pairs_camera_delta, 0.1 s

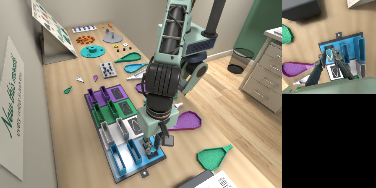R 39 173 543, -3 73 69, -89 30 -35, 24. Base. Camera 543, 3 -73 -68

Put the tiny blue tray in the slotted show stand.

position x=+0 y=+0 z=-1 rotation rx=+0.0 ry=+0.4 rz=+0.4 grip=-4 | base forward=+0 left=+0 turn_left=+0.0
